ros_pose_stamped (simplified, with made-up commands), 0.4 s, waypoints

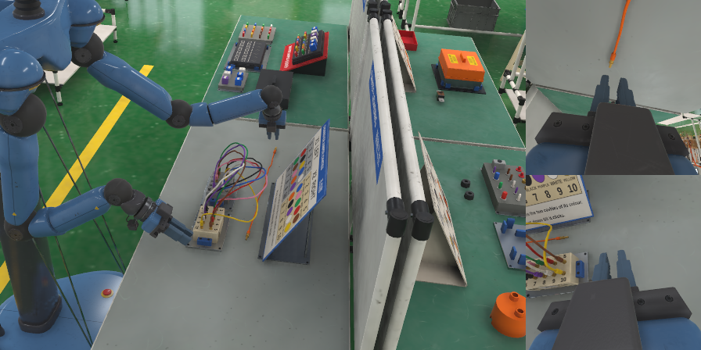R 486 -208 117, 82 0 -58, 0 -100 -1, 15. L 669 452 88, 5 42 -91, -100 1 -5, 16. Base. Camera 775 -1437 1189, -6 83 -56, 99 11 6
right_pose: {position: {x: 0.4865, y: -0.2075, z: 0.1169}, orientation: {x: -0.888, y: 0.002, z: -0.459, w: 0.002}}
right_gripper: {position: 0.0155}
left_pose: {position: {x: 0.6687, y: 0.4518, z: 0.0882}, orientation: {x: -0.693, y: 0.688, z: 0.131, w: 0.170}}
left_gripper: {position: 0.0164}
base: {forward: 0.0000, left: 0.0000, turn_left: 0.000}

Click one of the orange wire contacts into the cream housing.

right_pose: {position: {x: 0.4863, y: -0.2076, z: 0.1170}, orientation: {x: -0.888, y: 0.002, z: -0.460, w: 0.002}}
left_pose: {position: {x: 0.6756, y: 0.4564, z: 0.0516}, orientation: {x: -0.657, y: 0.715, z: 0.163, w: 0.177}}
base: {forward: 0.0000, left: -0.0001, turn_left: 0.000}
